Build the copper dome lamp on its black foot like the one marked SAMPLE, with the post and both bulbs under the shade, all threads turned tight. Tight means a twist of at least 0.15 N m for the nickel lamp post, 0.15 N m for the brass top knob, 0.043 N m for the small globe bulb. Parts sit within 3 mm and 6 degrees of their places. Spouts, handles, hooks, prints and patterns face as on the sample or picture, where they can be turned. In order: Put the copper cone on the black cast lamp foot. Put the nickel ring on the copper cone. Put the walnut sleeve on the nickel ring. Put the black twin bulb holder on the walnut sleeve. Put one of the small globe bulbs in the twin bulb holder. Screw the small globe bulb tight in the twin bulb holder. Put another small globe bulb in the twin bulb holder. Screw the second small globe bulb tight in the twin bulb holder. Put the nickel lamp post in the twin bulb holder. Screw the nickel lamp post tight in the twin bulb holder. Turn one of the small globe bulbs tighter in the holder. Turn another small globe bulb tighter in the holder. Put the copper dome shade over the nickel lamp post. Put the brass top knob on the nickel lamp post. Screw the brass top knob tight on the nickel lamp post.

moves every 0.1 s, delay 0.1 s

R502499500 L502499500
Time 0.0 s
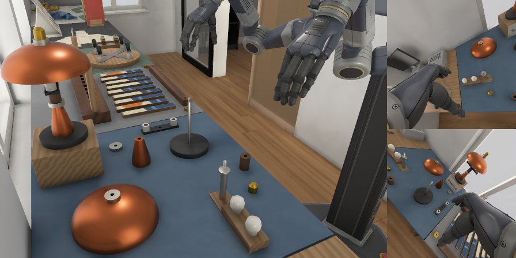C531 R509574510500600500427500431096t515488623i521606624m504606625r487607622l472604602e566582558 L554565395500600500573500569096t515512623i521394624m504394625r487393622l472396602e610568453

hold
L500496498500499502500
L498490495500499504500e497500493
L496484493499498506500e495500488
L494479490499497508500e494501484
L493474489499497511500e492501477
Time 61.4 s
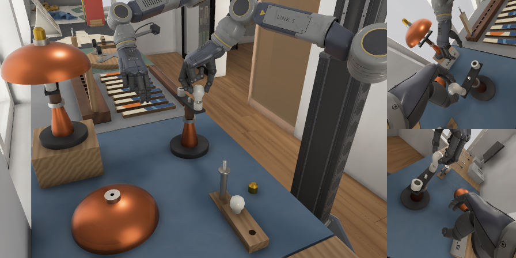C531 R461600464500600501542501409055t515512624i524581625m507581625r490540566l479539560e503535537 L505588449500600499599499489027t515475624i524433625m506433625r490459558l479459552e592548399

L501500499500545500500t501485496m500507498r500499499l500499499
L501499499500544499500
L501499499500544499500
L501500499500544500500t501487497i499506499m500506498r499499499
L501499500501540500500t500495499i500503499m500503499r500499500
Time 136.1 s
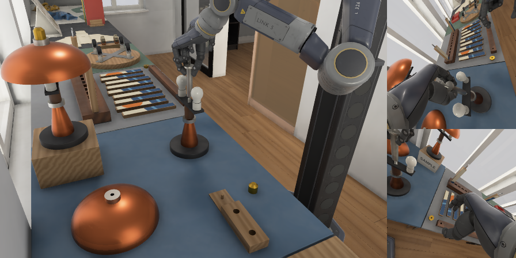C531 R508583529500600500403500474055t515512624i524581625m506582625r490540566l478540559e573545604 L499579460498600502582503442009t515465624i524442625m506440625r490457556l478458551e581558403

hold
hold
L501501501499500501500
L501504502
L502506502499500501500
L501507500
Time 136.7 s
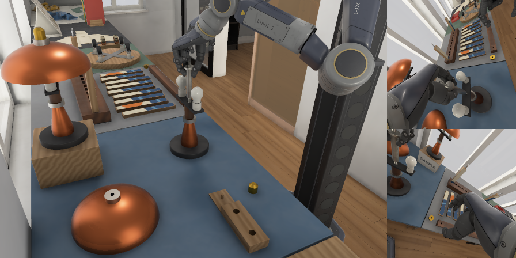C531 R508583529500600500403500474055t515512624i524581625m506582625r490540566l478540559e573545604 L499581460497600501582503442009t515466624i524442625m506440625r490457556l478458551e581558403

L501505500
L501503499
hold
L501500500
hold
hold
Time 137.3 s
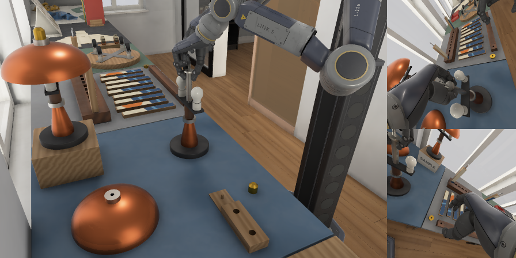C531 R508583529500600500403500474055t515512624i524581625m506582625r490540566l478540559e573545604 L499583460497600501582503442009t515465624i524442625m506440625r490457556l478458551e582559404

L501500499500513500500
L501500499500526500500
L502500499500536500500
L502500498500543500500
L501500498500546500500
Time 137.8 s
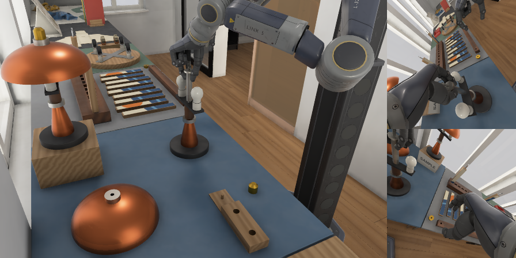C531 R508583529500600500403500474055t515512624i524581625m506582625r490540566l478540559e573545604 L499583460497600502551503414009t516465624i524442625m506440625r490457556l478458551e577554399

L501500499500547500500t500485495i498510496
L501500499500547500500
L501500499500547500500e456472512
L501500499500547500500
L501500499500545500500t501488496i498507497m500506497
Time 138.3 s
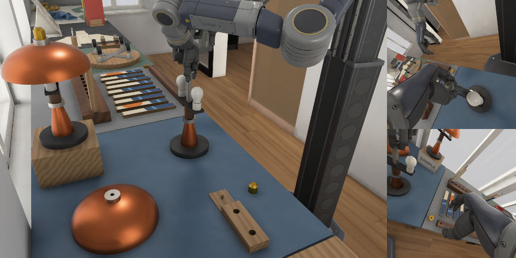C531 R508583529500600500403500474055t515512624i524581625m506582625r490540566l478540559e573545604 L499583460500600503467503406009t515465624i524442625m506440625r490457556l478458551e557540400

L501500499500539500500t500496499i499502499m500502499
L501500499500532500500t500501500i500499500m500499500
L501500499500520500500t500502500i500498500m500498500
L501500499500509500500t500503500i500497500m500497500
L502500499499502501500t500504500i500496500m500496500
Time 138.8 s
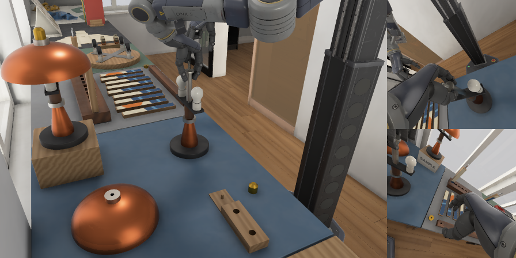C531 R508583529500600500403500474055t515512624i524581625m506582625r490540566l478540559e573545604 L498583460502600503421504439014t515468624i524439625m506438625r490457556l478458551e542531411

L502498499499497501500t500510500i500489500m500489500r500502504l501502502e500497497
L501494500499495501500m500492500r500501503l500501503
L501490500499495501500r500502506l500502506
L501488501499495501500t500503500r500501504
L501488501499493501500l500500503
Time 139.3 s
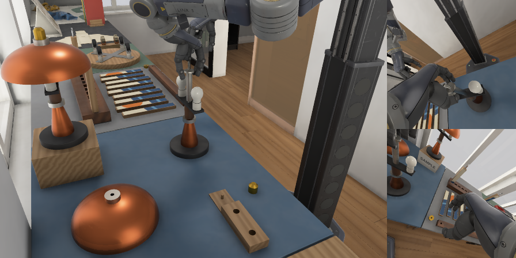C531 R508583529500600500403500474055t515512624i524581625m506582625r490540566l478540559e573545604 L499580459501600501424501435034t515477624i524428625m506428625r490459561l478460556e542530410

L501492500499484501500r500500502l501500502
L502497499499473500500r500500502
L502500499500462500500r500500502e527517477
L502500499501455500500r500500502l500500501
L502499499501452500500r500500502
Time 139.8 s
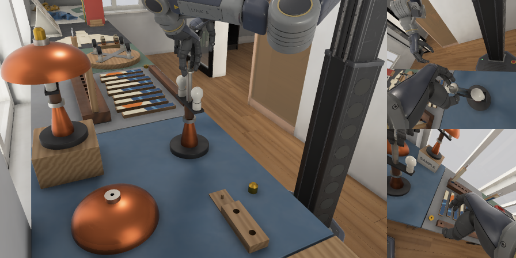C531 R508583529500600500403500474055t515512624i524581625m506582625r490540566l478540559e573545604 L498578460500600499463499407035t515479624i524428625m506428625r490460564l479461559e550534402

L502499500500451500500e539523484
L502500501500451500500
L502500501500451500500
L502499501500451500500
L502499501501451500500
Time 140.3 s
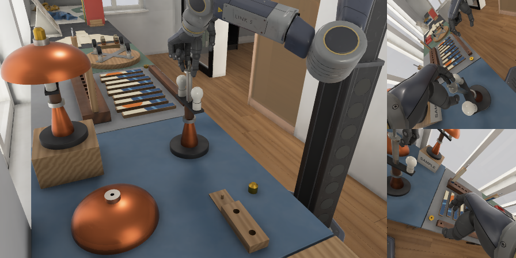C531 R508583529500600500403500474055t515512624i524581625m506582625r490540566l478540559e573546604 L499578460500600499552499414035t515479624i524428625m506428625r490460566l479461559e570547395

L501499500501451501500
L501500500500451500500
L501500500499451500500
L500500500499452500500t500496500i500504500m500503500e487511526
L500500500500458500500m500504500
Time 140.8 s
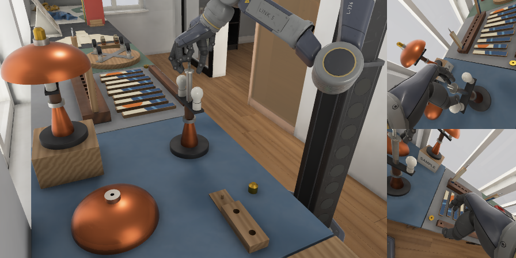C531 R508583529500600500403500474055t515512624i524581625m506582625r490540566l478540559e572546604 L499578460500600501599501489035t515479624i524428625m506428625r490460566l479461559e577558405

L501500500499466500500t500496500i500504500
L502501499499478499500t500496500i500504500m500504500
L501500499500490500500i500504500m500504500
L501500499500496500500t500501500i500499500m500499500
Lt500494498i499502499m500501499r500500499l500500499
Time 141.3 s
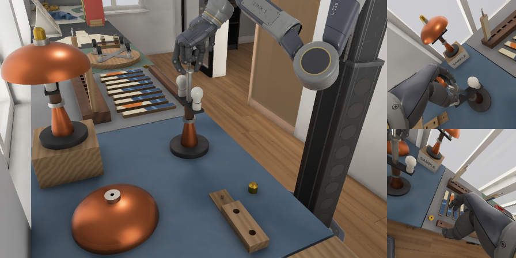C531 R508583529500600500403500474055t515512624i524581625m506582625r490540566l478540559e573546604 L499578460499600501595501532025t515474624i524434625m506434625r490460566l479461559e571560414

Lt501486496i499506498m500505498r500500497l500500497
L501500499499505500500t501482495i499509498m500508497l501500497
L501500499499517500500t501484496r500500497e508498488
L501500499500528500500t501484496r500500497l501499498
L501500499500539500500i499508498m500507498r500500497l501500498
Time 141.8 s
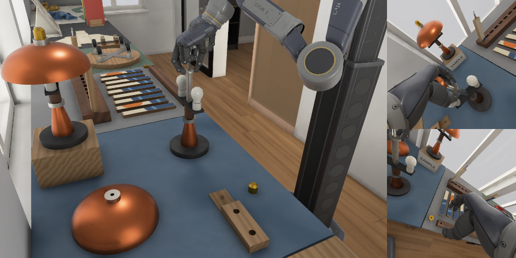C531 R508583529500600500403500474055t515512624i524581625m506582625r490540566l478540559e573545604 L499578460500600499599500517023t516472624i524434625m506434624r490460562l479461556e572560412

L501500499500547500500r500500497l500500498e513488471
L501500499500551500500r500500497l500500498
L501500499501551499500
L501500499501551499500r500499498l500499498
L501500499500551500500
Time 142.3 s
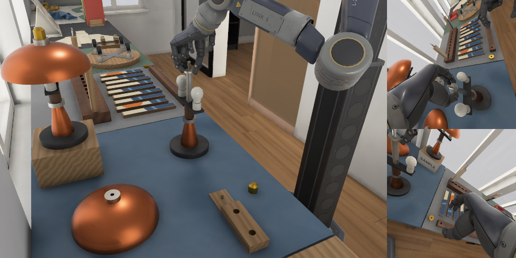C531 R508583529500600500403500474055t515512624i524581625m506582625r490540566l478540559e572546604 L499578460500600499575499434022t516471624i524434625m506434625r491460558l479460553e576552398

L501500499500551500500
L501500499501551500500i498509497r499499499l500499499
L501500499501551500500
L501500500500551500500
L501500500500551499500r500499499e457473522
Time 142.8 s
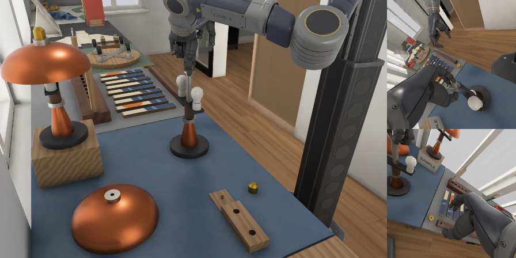C531 R508583529500600500403500474055t515512624i524581625m506582625r490540566l478540559e573546604 L499578460499600500500500400022t516471624i523433625m506434625r490459557l478458551e561540396

L501500500500550499500t500489497i499507498m500506498
L501500500500543500500t500496499i500502499m500502499
L502499500500535500500t500501500i500499500m500499500r500501501
L502499499500522500500t500502500i500498500m500498500
L502500499500510500500t500503500i500497500m500497500
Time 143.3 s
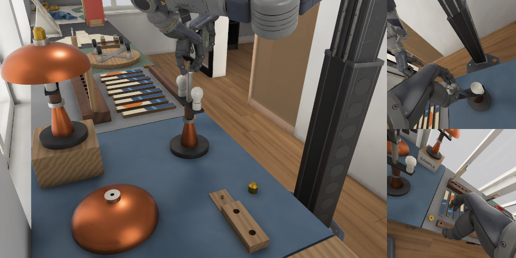C531 R508583529500600500403500474055t515512624i524581625m506582625r490540566l478540559e573545604 L498578460500600500423500436026t516473624i523432625m506433625r490459557l478458551e542529409

L501500499500501501500t500503500i500496500m500496500e498496500
L501500500500495501500i500498500
L502499499500483500500t500502500i500499500r500500503l500501501
L502500499500471500500t499502500i500499500r500501504l500502505
L501500499500460500500t499502500l500501504e527518476
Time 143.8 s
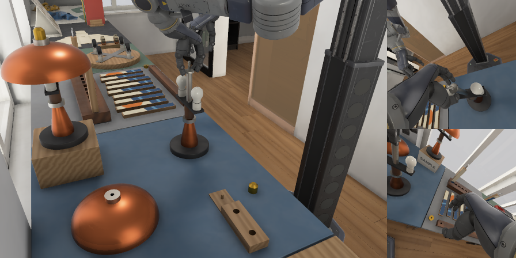C531 R508583529500600500403500474055t515512624i524581625m506582625r490540566l478540559e573545604 L498578460500600500432500427033t516477624i523429625m506428625r490459559l478459552e543529408

L502500499500453500500r500500505
L503499499500450500500m500499500r500500504l500500502
L502499500501449501500r500499503e541523481
L501499500501449501500r500500502
L502499501500449500500l501500502
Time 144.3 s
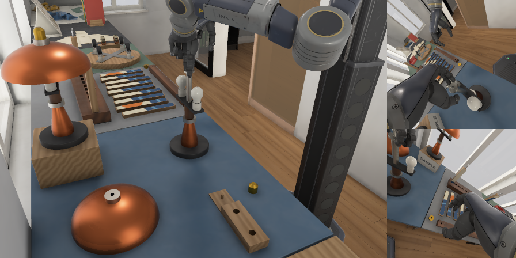C531 R508583529500600500403500474055t515512624i524581625m506582625r490540566l478540559e573545604 L499578459499600500515500401035t515478624i524428625m506427625r490459565l478460557e562540395

L502499501500449500500
L501499501501449500500r500500501
L501500501501448500500l500501501
L501500501500448500500
L501499500500449500500
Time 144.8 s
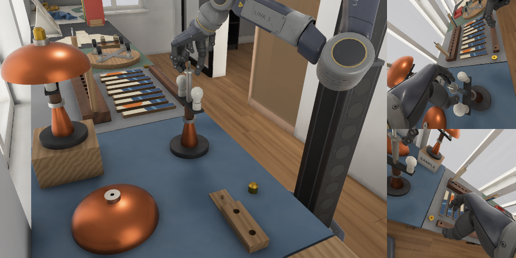C531 R508583529500600500403500474055t515512624i524581625m506582625r490540566l478540559e573545604 L499578460500600501590500455035t515478624i524428625m506427625r490460566l479461559e577552397

L501500500499450500500t500497500i500503500m500504500e485512528
L501500500499455500500t500496500
L501500500499464500500i500504500m500504500
L501501499499480499500t500497500i500503500m500504500
Lt500497500i500504500m500504500
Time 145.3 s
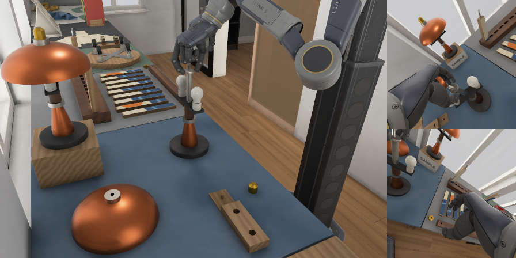C531 R508583529500600500403500474055t515512624i524581625m506582625r490540566l478540559e573545604 L499578460499600500595501532028t515475624i523432625m506432625r490460566l478461559e571559412

L501500499500499500500t500497500m500505500
Lt500501500i500499500m501500500
L502500499t500494499i500502500m500503499r500500499
L502500499500503500500t501486497i499505499m500506498r500500497l501499498
L502500500500514500500t501482495i499508498m499509497
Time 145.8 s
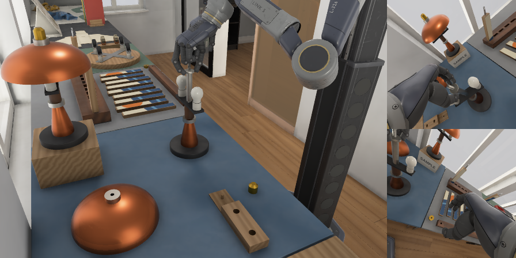C531 R508583529500600500403500474055t515512624i524581625m506582625r490540566l478540559e573545604 L499578460499600500594500534025t515473624i524433625m507434625r490460566l478461559e569559413

L501500500500527500500r500500497l501499497e513496481
L501500499500540500500t501482495i499510498m500510497r500500497
L501500499500548500500t501483495r500500497l500500498
L501500499500551500500r500500497l500500498
L501501499500551500500m499510496r500500497l500500498
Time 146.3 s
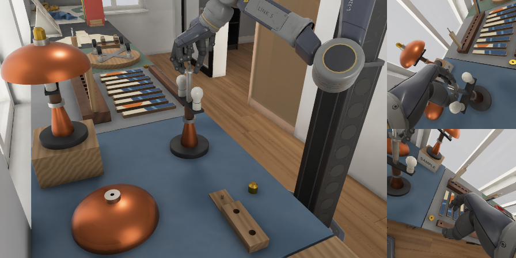C531 R509583529500600500403500474055t515512624i524581625m506582625r490540566l478540559e573545604 L499578460500600500598500479022t516472624i524434626m506435626r490460561l479460555e576556403

L502501499500551500500
L502500499500551500500i498509497r500499497l500499498
L501500499500552499500
L501501499500552499500
L501500499500552500500i499510497r499499499l500499499
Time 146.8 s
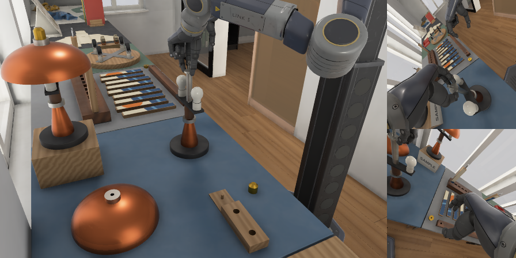C531 R508583529500600500403500474055t515512624i524581625m506582625r490540566l478540559e573545604 L499578460500600499529499404022t516471624i523434625m505435625r491459557l479459552e568543393

L501500499500552500500e458475516
L501500499500552499500
L501500499500550499500t500487496i499507498m500507497r500499499
L502500500500544500500t500496499i500503499m500502499r500499500
L502500500499535500500t500501500i500499500m500499500r500501500e475482524
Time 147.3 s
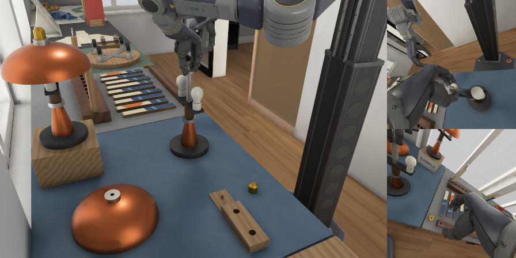C531 R508583529500600500403500474055t515512624i524581625m506582625r490540566l478540559e573545604 L498578460500600500440500420023t516472624i524434625m505434625r490458556l478458551e547531403

L502500499499522500500t500502500i500498500m500498500r500501500
L501499499500510500500t500503500i500496500m500497500
L502500499500502500500t500504500i500496500m500496500
L502500499500495500500t500504500m500495500r500501502l500501501
L501500499500484500500i500498500m501497500r500501506l501503503
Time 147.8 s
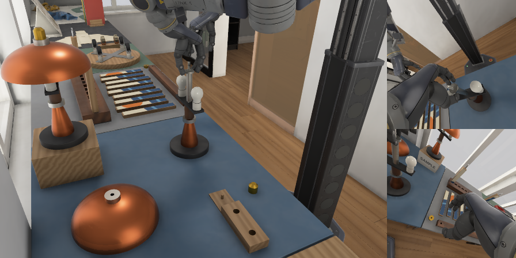C531 R508583529500600500403500474055t515512624i524581625m506582625r490540566l478540559e573545604 L498578460500600500420500440030t516476624i524430625m505431625r490459556l478458551e540526409

L501499500500472501500r500501505l501502506
L502499500500461501500t499501500e527517474
L502500499500453500500r500500502l500500503
L502500498501450500500r500500502l500500502e539522475
L502499499501450500500r500500502l500500502
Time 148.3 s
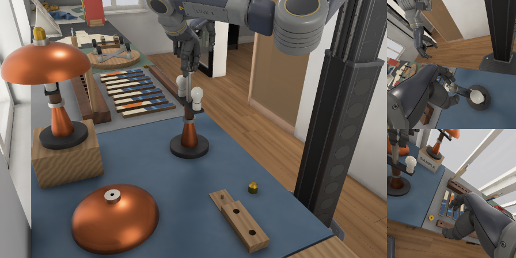C531 R508583529500600500403500474055t515512624i524581625m506582625r490540566l478540559e573546604 L498578460500600499475499403036t515479624i524428625m506428625r490460563l479461557e552534399

L502499500500450500500r500500502
L502499501500450500500r500500502
L502499501501450500500e530517496
L502500501501450500500
L501500501500450500500
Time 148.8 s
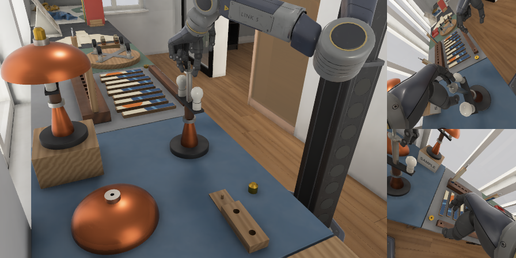C531 R508583529500600500403500474055t515512624i524581625m506582625r490540566l478540559e573545604 L499578460500600500564500423036t515479624i524428625m506428625r490460565l479461559e572545392

L501499501500449500500
L501499501500449500500
L500500500499450500500t500496500i500504500m500504500
L500500500499457500500i500505500m500505500
L501500500499465500500t500496500i500505500m500505500
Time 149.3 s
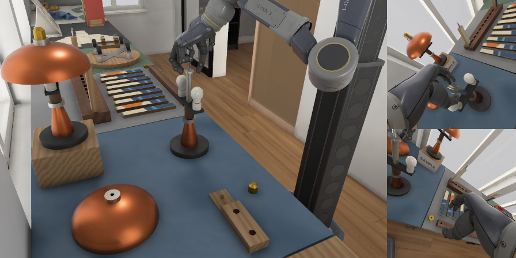C531 R508583529500600500403500474055t515512624i524581625m506582625r490540566l478540559e573545604 L499578460500600501600500505032t515477624i524430625m506430625r490460566l479461559e574556404

L502501499499478500500t500497500i500505500m500505500e486500513
L502501499499490500500t500497500i500505500m500505500
L502500499500496499500t500499500i499500500m500500499
L502500499500497499500t501494499i499502499m500503498
L502500499500500500500t501487497i499506498m500507497r500500498l500500498
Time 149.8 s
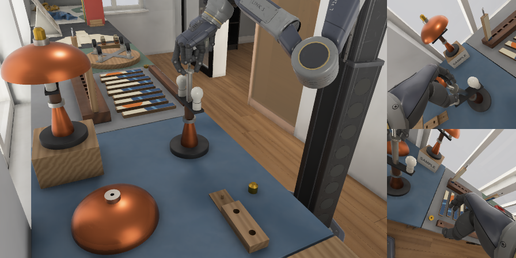C531 R508583529500600500403500474055t515512624i524581625m506582625r490540566l478540559e573545604 L499578460500600501594500533026t515474624i524433626m506433626r490460566l479461559e568557411

L502500499500505500500t502483495i499510497m499510497r500500497l501500497
L502500499500517500500r500500497
L501500499500529500500t501484495i498510497m500510496r500500497l501499498
L501500499500540500500m500510497r500500497l500500498e516491473
L502500499500547500500l500500498
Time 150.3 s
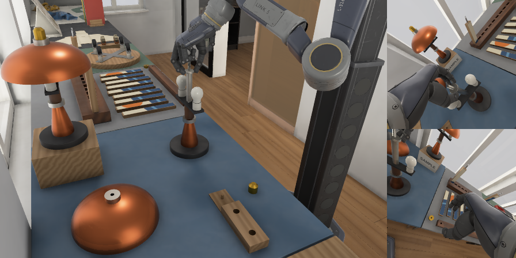C531 R508583529500600500403500474055t515512624i524581625m506582625r490540566l478540559e573545604 L499578460500600500599500510022t516472624i524434625m506435625r490460562l479460556e572557407

L502501499500550500500m500509497r500500497l500500498
L501501499500550500500
L501500499500550500500t499484496r500499498l500499498
L501500498500551500500
L501501498501551500500
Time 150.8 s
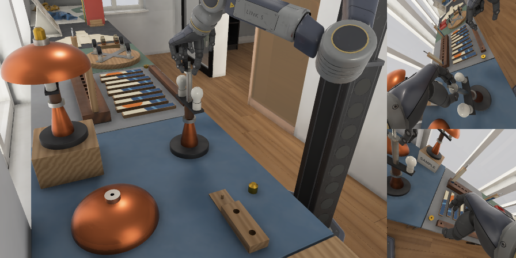C531 R508583529500600500403500474055t515512624i524581625m506582625r490540566l478540559e573545604 L499578460500600499562499421022t516472624i523434625m506434625r490460558l479459553e573546392

L501501499501551500500r500499499l500499498
L501500499500551500500
L501500499500551499500e458476518
L501501499499551499500r499499499
L501500499499550500500t500488496i499507498m500507497
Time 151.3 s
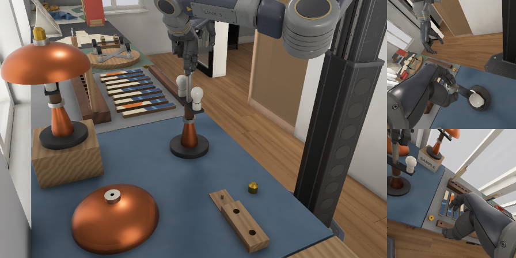C531 R508583529500600500403500474055t515512624i524581625m506582625r490540566l478540559e573546604 L499578460500600500472500404022t515472624i523434625m506434625r490459557l478458551e556535396

L501500499500544500500t500496499i500503499m500503499r500499500
L501500499500535500500t500501500i500499500m500499500r501501501e475483525
L501500499500522500500t500502500i500498500m500498500
L501500499500510500500t500503500i500497500m500497500
L502500499500501500500t500504500i500496500m500496500
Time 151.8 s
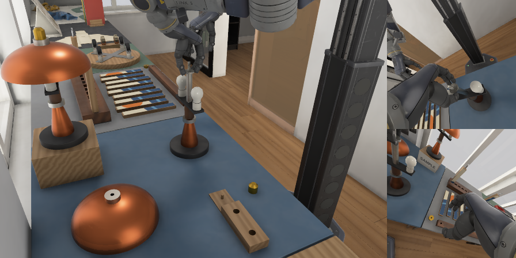C531 R508583529500600500403500474055t515512624i524581625m506582625r490540566l478540559e573545604 L498578460500600501421500439027t515474624i524432625m506432626r491459557l478458551e541525408

L502499500499495500500t500504500i500496500m500495500r500501502l501502502
L502499500500484500500i500498500m500497500r499499505l500502505
L501500500500472500500i500499500r499500505l500501504
L502500499500460500500l500499504e527516473
L502499499500452500500r500500502l501501504
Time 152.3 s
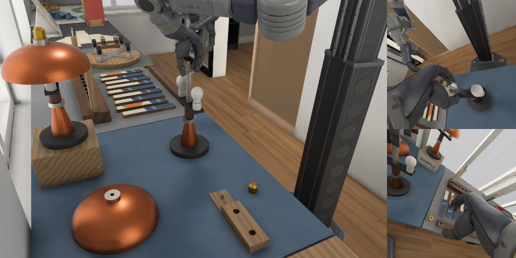C531 R508583529500600500403500474055t515512624i524581625m506582625r490540566l478540559e573545604 L498578460500600500442500418035t515478624i524428625m506427626r490459562l478460555e545529405

L502499498501449500500r500500502
L502499499501449501500r500500502l500501503e541521478
L502500500500449501500r500500502
L502500501500449500500
L502499501501450500500
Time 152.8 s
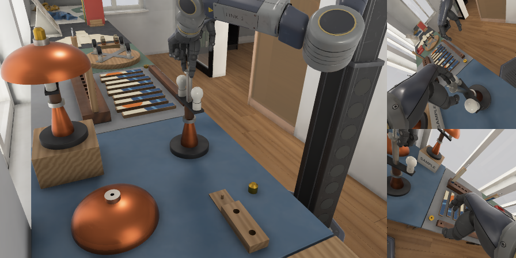C531 R508583529500600500403500474055t515512624i524581625m506582625r490540566l478540559e573546604 L499579459499600499524499403036t515478624i524428625m506427626r490459565l478461560e565539392

L502499501501451500500
L501499501500450500500
L500500501500449500500
L500500501500449500500
L501500500500449500500t500498500i500503500m500504499e485516531
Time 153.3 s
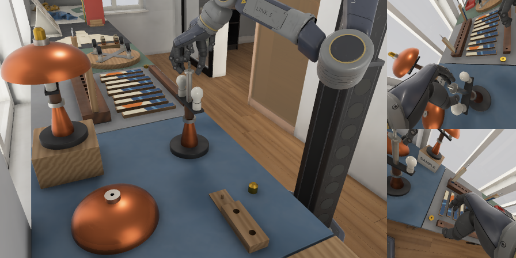C531 R508583529500600500403500474055t515512624i524581625m506582625r490540566l478540559e572546604 L499578460500600501596500471036t515478624i524428625m506427626r490459565l478461560e575551396

L501500500499455500500t500496500i500504500m500506499
L501500500499463500500i500504500m500505500
L501501499499478500500t500497500i500504500m500504500
L501500499499492500500t500497500i500504500m500499500
L502500499t500502500i500504500
